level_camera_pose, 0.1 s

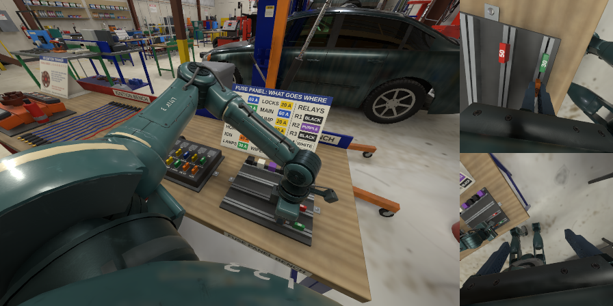R 395 46 44, 0 100 0, 73 0 -68, 110. L 150 441 230, 0 100 0, -41 0 -91, 8. Base. Head 43 40. Camera 486, 0 64 77, 100 0 0
R599512261500600500573500432110 L537610308500600500459500409008 B500500500 E500500

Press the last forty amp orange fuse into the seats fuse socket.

R599511261 L537609308500600500459500409000 E499500
